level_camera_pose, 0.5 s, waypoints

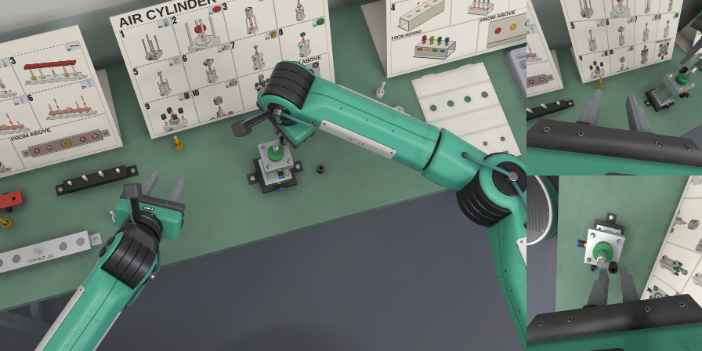R 35 1214 462, -1 100 0, -63 -1 77, 19. L -181 1182 357, 18 57 80, 97 1 -23, 38. Camera 1373, 0 95 30, 100 0 0
R509804365499600500437499577019 L455795339518557580597501477038

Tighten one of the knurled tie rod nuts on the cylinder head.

R508806365499600500403499474019 L455796339
